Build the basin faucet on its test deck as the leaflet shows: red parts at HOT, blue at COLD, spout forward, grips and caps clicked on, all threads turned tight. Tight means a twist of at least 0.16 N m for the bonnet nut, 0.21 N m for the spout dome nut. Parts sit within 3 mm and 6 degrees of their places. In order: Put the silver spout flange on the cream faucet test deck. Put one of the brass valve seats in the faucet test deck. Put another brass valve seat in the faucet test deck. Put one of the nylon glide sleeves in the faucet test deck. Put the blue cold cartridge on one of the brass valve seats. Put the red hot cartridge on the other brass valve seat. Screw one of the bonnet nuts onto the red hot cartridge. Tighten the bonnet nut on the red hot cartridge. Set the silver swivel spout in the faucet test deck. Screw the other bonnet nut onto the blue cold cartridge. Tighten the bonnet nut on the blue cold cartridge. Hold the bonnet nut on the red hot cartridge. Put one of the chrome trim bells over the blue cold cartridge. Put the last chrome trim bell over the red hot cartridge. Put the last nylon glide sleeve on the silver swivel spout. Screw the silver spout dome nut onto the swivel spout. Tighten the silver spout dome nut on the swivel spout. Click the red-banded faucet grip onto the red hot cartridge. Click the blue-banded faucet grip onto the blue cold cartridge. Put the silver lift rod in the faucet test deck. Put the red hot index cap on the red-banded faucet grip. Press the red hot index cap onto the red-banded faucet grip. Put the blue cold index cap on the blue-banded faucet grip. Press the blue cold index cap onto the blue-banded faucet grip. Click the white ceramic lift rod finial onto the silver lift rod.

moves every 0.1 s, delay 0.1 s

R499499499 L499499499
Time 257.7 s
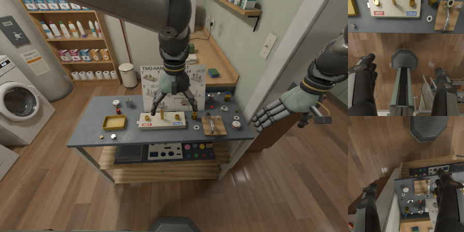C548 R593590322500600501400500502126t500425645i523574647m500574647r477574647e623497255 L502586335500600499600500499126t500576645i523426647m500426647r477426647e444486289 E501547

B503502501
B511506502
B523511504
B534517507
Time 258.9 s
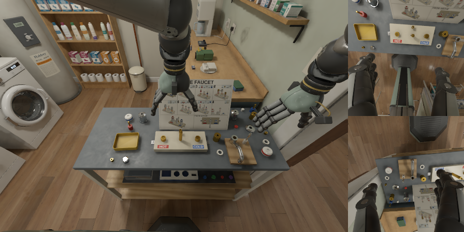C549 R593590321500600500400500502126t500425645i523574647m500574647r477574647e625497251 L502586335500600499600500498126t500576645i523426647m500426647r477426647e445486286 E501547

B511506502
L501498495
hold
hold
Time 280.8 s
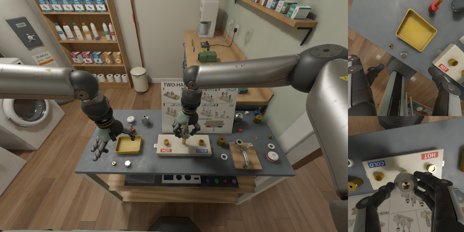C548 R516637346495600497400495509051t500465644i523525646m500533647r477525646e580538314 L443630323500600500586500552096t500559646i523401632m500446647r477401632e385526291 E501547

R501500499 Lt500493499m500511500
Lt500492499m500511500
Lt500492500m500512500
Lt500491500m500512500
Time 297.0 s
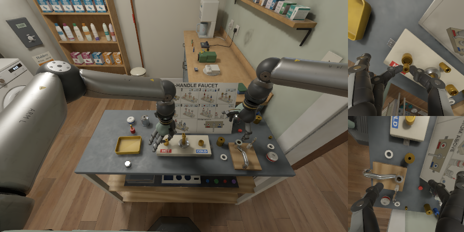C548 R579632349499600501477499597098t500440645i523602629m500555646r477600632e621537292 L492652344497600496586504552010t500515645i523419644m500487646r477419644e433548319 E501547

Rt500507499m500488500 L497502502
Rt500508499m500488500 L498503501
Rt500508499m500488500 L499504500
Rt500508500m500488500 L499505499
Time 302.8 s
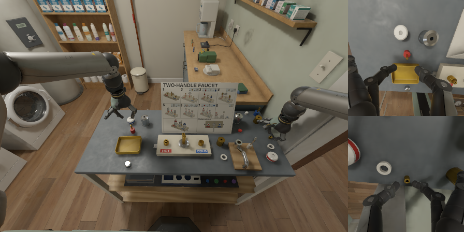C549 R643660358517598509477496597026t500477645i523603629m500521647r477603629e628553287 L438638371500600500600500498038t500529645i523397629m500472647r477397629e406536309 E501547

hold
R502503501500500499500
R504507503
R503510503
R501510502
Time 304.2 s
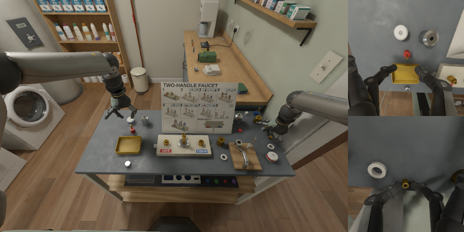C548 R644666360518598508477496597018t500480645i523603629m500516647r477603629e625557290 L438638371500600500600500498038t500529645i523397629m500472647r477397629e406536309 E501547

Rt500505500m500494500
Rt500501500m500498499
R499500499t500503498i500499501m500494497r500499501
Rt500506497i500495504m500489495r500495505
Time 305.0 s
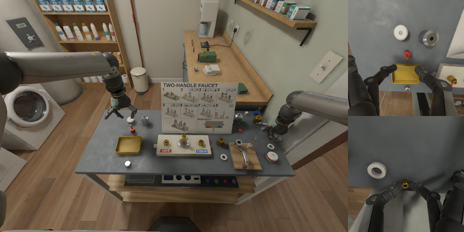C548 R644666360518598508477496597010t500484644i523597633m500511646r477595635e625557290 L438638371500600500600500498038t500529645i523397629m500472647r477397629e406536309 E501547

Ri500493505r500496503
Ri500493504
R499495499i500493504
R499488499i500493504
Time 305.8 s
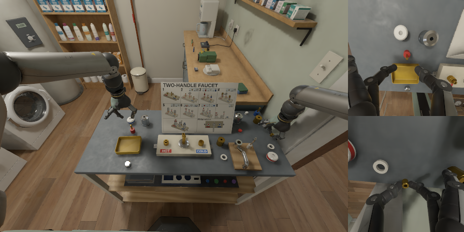C549 R642658360518598509477496597010t500484645i523582643m500512647r477589640e627552287 L438638371500600500600500498038t500529645i523397629m500472647r477397629e406536309 E501547

R456475495t500504499i500506497m500494498r500505496
R451481495499499500500i500504498m500492497e494489506
R449486494499498500500t500505498i500500501m500491496r500502498e490491511
R449489494500498500500t500503499i500499501m500495498e489494512
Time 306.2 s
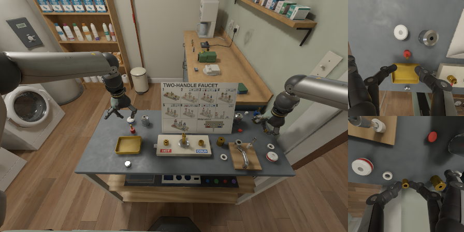C548 R625648358518598509474496597011t500484645i523587641m500512647r477590639e628546286 L438638371500600500600500498038t500529645i523397629m500472647r477397629e406536309 E501547

R449492492500498500500i500501500r500505496e488494512
R448493492500498500500i500502498 Le505499502
R448494492500498500500i500503498r500507495
R447495492499498500500
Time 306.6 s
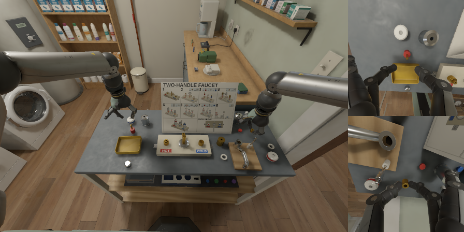C549 R604644356518598510471495596011t500483645i523587641m500512646r477588640e624543290 L438637371500600500600500498038t500529645i523397629m500472647r477397629e406535309 E501547

R448497491499498500500
R448498492500498500500
R448499492500498501500e474498520
R448499491500498501500e467490522
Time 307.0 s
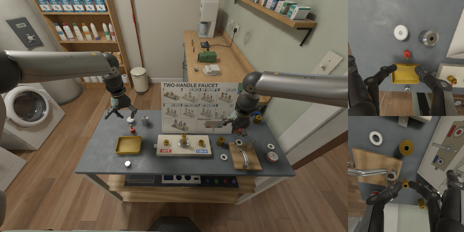C549 R581643353518598510468496595011t500483645i523589639m500512646r477592638e615543298 L438638371500600500600500498038t500529645i523397629m500472647r477397629e407535309 E501547

R449499491500498500500e464492522
R449500492500498500500e465499520
R452503492e466504518
R458507493500498501500e467507516
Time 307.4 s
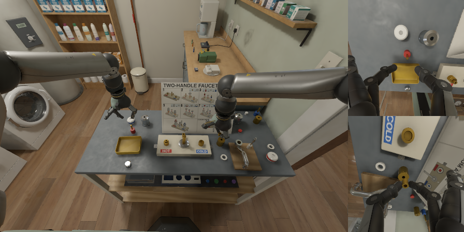C548 R559643350517598511466496594011t500483645i523589639m500512646r477593637e602540307 L438638371500600500600500498038t500529645i523397629m500472647r477397629e407535309 E501547

R469511494e474510512
R479515495500499500500e480512509
R488515497500499500500e486510506
R495512498
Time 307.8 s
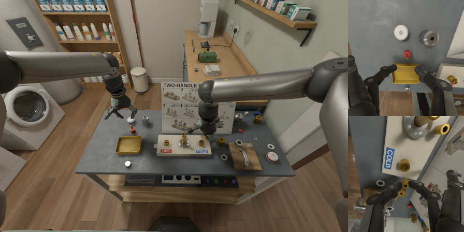C549 R544648347517598511464496593011t500483645i523589639m500512646r477593637e591544312 L438638371500600500600500498038t500529645i523397629m500472647r477397629e407535309 E501547

R499506499
hold
R501500499
hold
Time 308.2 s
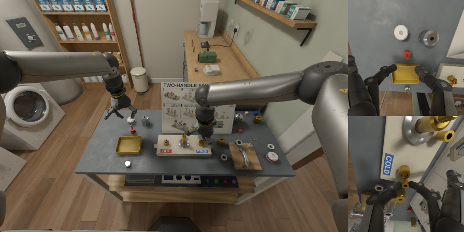C549 R543652347517598511463496593011t500483645i523589639m500512646r477593637e588546313 L438638370500600500600500498038t500529645i523397629m500472647r477397629e407535309 E501547

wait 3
R501500498
hold
hold
R501499499
hold
hold
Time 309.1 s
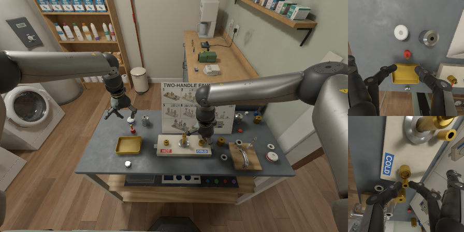C549 R543652347517598511463496593011t500483645i523589639m500512646r477593637e589546313 L438638371500600500600500498038t500529645i523397629m500472647r477397629e407535309 E501547

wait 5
R498499499
R496499498
R495499497
R495500497
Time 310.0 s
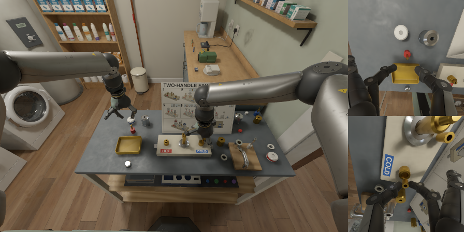C549 R542652347517598511463496593011t500483645i523589639m500512646r477593637e588546313 L438638371500600500600500498038t500529645i523397629m500472647r477397629e407535309 E501547

R495500497
R496501497500500501500
R497502498
R499504499
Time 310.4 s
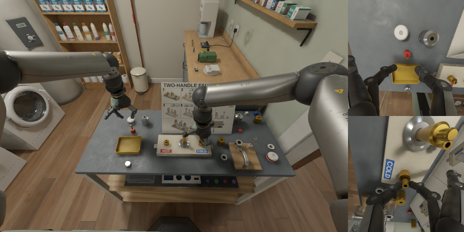C549 R540653346516598511463496593011t500483645i523589639m500512646r477593637e587546313 L438638371500600500600500498038t500529645i523397629m500472647r477397629e407535309 E501547

R500504499
R500505499
R500505499
R500505498
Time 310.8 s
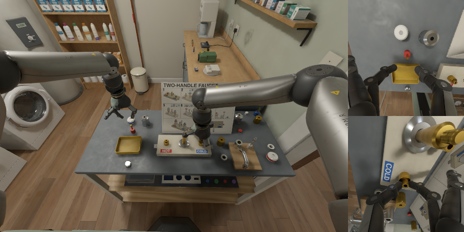C549 R539655346516598511463496593011t500484645i523589639m500512646r477593637e586548314 L438638371500600500600500498038t500529645i523397629m500472647r477397629e407535309 E501547

R500499499t500504499m500494498
Ri500498501m500493498r500502499
Rr500501499
Ri500497501
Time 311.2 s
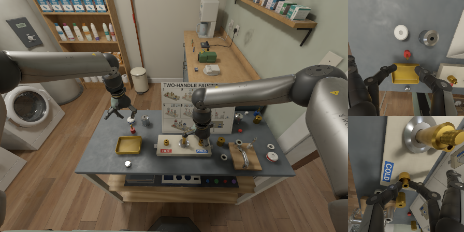C549 R539654346516598511463496593011t500484645i523589640m500512647r477593637e586548314 L438638371500600500600500498038t500529645i523397629m500472647r477397629e407535309 E501547

hold
Ri500499501r500497502
Rt500503499m500496499r500498501
Rt500501500i500501500m500499500r500499500
Rt500499500m500501500r500502499
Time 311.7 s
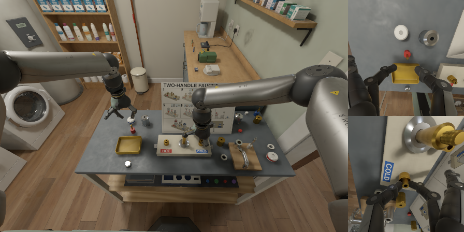C549 R539654346516598511463496593011t500484645i523587641m500512647r477592638e586548314 L438638371500600500600500498038t500529645i523397629m500472647r477397629e407535309 E501547

Rr500502499
Rt500498500m500501499
Rt500498500
Rt500494500m500504499
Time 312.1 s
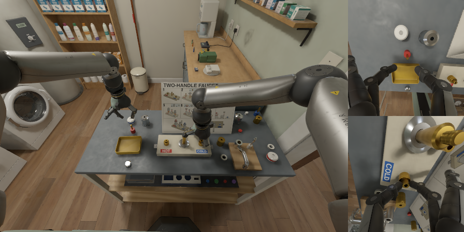C549 R539654346516598511463496593013t500483644i523587641m500514647r477593637e586548314 L438638371500600500600500498038t500529645i523397629m500472647r477397629e407535309 E501547

Rt500492500i500507495m500506500r500504497
Rt500492500i500511492r500507494
Rt500497500i500512491r500508494
Rt500501500i500509493r500506495
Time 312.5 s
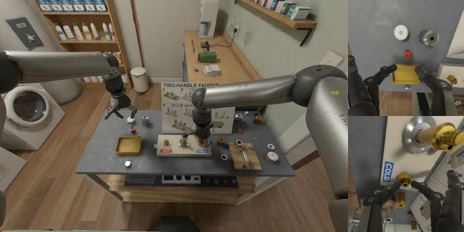C549 R539654346516598511463496593024t500477645i523592637m500519647r477596635e586548314 L438638371500600500600500498038t500529645i523397629m500472647r477397629e407535309 E501547

Ri500506495
Rr500502498
Ri500502498
hold
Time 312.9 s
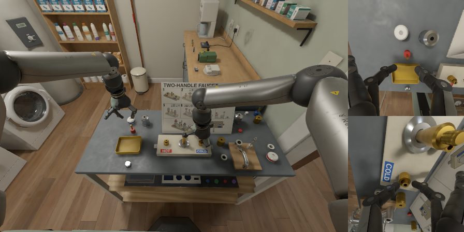C549 R539654346516598511463496593025t500477645i523601630m500520647r477602630e586548314 L438638371500600500600500498038t500529645i523397629m500472647r477397629e407535309 E501547

R501496498500499500500
R501489498500498500500i500501500
R503485497500493501500
R510486494499483501500
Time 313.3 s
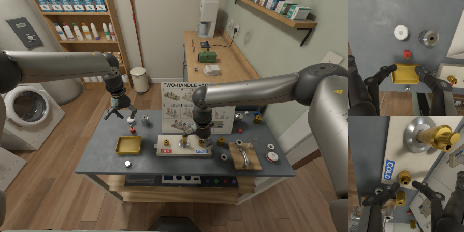C549 R539652346516598511461496592025t500478645i523603629m500520647r477602629e587547313 L438638370500600500600500498038t500529645i523397629m500472647r477397629e407535309 E501547

R516491490499473502500t500497501m500503500
R520497488498467503500t500494501m500507500e531492486
R521500488497464502500t500491500m500509500
R521502488497461502500
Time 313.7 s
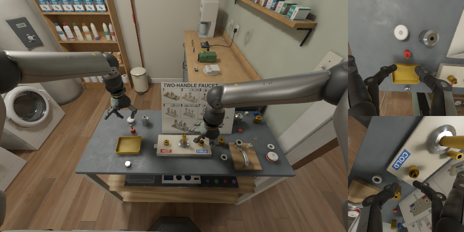C548 R546649342508599514427496568031t500475645i523603629m500524647r477602629e598543309 L438638371500600500600500498038t500529645i523397629m500472647r477397629e407535309 E501547

R521503488497459502500
R520503488496458501500e524496484
R520503488496457500500e521498485
R519503488496457500500e520506486
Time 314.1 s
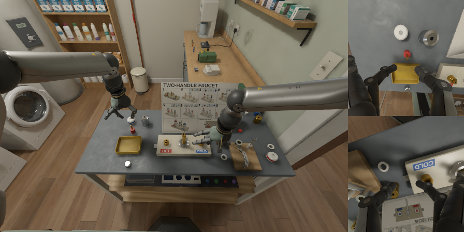C548 R555650337498599510401497513043t500469645i523603629m500529647r477602629e611541301 L438638371500600500600500498038t500529645i523397629m500472647r477397629e406535309 E501547

R519505488496457500500e517507488
R519507489497458499500e514510490
R518508490497460498500e507509495
R516509490497462498500e503508498
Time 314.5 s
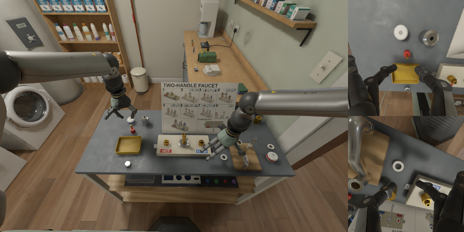C548 R563653333495600503412497452043t500469645i523603629m500530647r477602629e619543295 L438638371500600500600500498038t500529645i523397629m500472647r477397629e407535309 E501547

R513510491498466498500e502511499
R510513493499472498500
R507514495500478498500
R504512496500488499500
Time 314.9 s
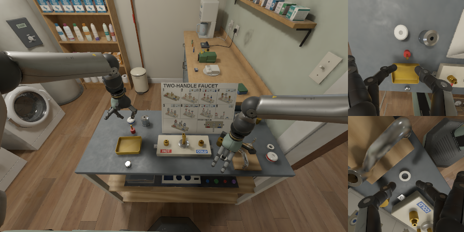C548 R568659329498600498444497417043t500469645i523603629m500530647r477602629e621548294 L438638371500600500600500498038t500529645i523397629m500472647r477397629e407535309 E501547

R501508498
R500504499
hold
hold
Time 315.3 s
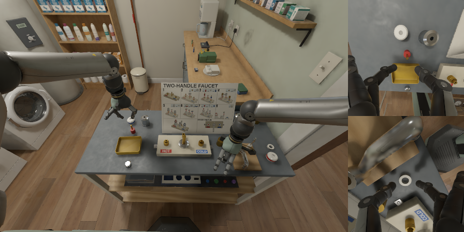C548 R569662329499600498449498414043t500469645i523603629m500530647r477602629e620550295 L438638371500600500600500498038t500529645i523397629m500472647r477397629e407535309 E501547

hold
R500500499
R500503499
R499504499
R499504499
R499504499
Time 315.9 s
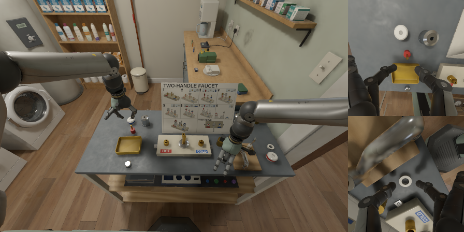C548 R569664329499600498449498414043t500469645i523603629m500530647r477602629e620550295 L438638371500600500600500498038t500529645i523397629m500472647r477397629e407535309 E501547

R499505499
R499505499
R499504500
R500504500
